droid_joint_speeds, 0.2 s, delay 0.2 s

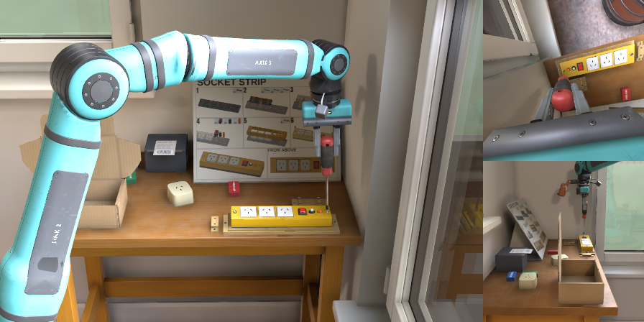R joints 19 16 85 -4 77 -57, 780 -258 215, 1 -8 -100, -63 77 -6, 31. Base. Camera -410 -989 918, 68 57 -47, 64 -77 0

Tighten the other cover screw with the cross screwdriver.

[0.00, -0.02, 0.03, 0.00, -0.05, -1.85, 0.80, 0.000, 0.000, 0.00]
